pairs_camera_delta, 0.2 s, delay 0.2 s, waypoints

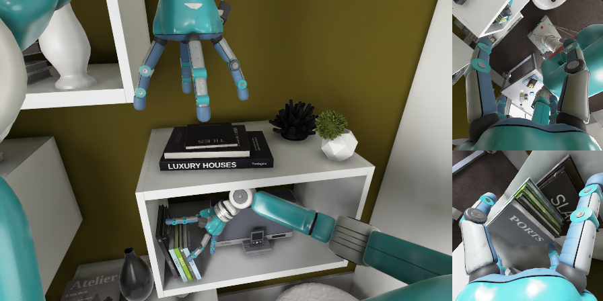R -109 265 748, -74 65 18, -17 -44 88, 119, tips 0 -66 123, 95 0 110, 0 66 123, -92 0 112. L -45 -75 352, 2 90 44, 96 -14 23, 126, tips 0 73 123, 73 0 123, 0 -73 123, -73 0 123. Camera 689, -2 -90 -44

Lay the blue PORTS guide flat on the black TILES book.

R: position x=+0 y=+0 z=+1 rotation rx=+0.2 ry=-0.2 rz=+0.6 grip=-38 thumb thumb_x=+0 thumb_y=+10 thumb_z=+1 index index_x=+2 index_y=+0 index_z=-2 middle middle_x=+0 middle_y=-20 middle_z=+0 ring ring_x=-4 ring_y=+0 ring_z=-4 | L: position x=+0 y=+0 z=+0
